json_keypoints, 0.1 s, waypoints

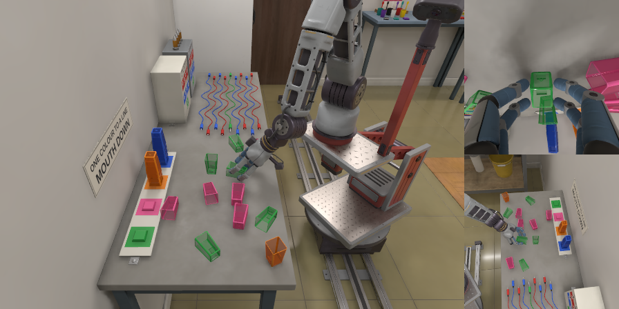R 750 17 32, 38 -45 -81, 77 63 1, 38, tips 19 -27 146, 18 28 147, -18 28 147, -18 -28 147. Base. Camera 1152 667 680, -39 -69 -61, -87 50 0
{"arm": {"points": [704.5, 71.0, 128.8, 727.7, -1.9, 31.8, 772.8, 35.1, 32.3], "thumb": [18.6, -26.8, 146.4], "index": [18.4, 27.5, 146.7], "middle": [-18.4, 27.8, 146.7], "ring": [-18.4, -27.8, 146.9]}, "base": [0.0, 0.0, 0.000]}

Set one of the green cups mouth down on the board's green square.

{"arm": {"points": [705.4, 70.3, 126.5, 732.1, 0.2, 29.6, 770.4, 31.7, 30.0], "thumb": [18.6, -21.8, 146.4], "index": [18.4, 22.5, 146.7], "middle": [-18.4, 22.8, 146.7], "ring": [-18.4, -21.8, 146.9]}, "base": [-0.1, -0.2, 0.000]}
